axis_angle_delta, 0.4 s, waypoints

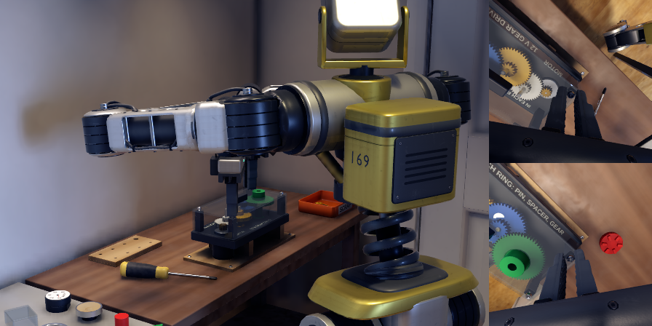R 511 -65 126, 0 0 -100, 99 -12 0, 13. L 346 82 128, 0 0 -100, -81 59 0, 12. Base. Camera -969 861 600, 83 -51 -24, -52 -85 0

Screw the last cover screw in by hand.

right position: 0.0 0.0 0.0
left position: 0.0 0.0 0.0; rotation: 0.01 0.00 1.00 13.2; gripper: 0.0
base: 0.0 0.0 0.0
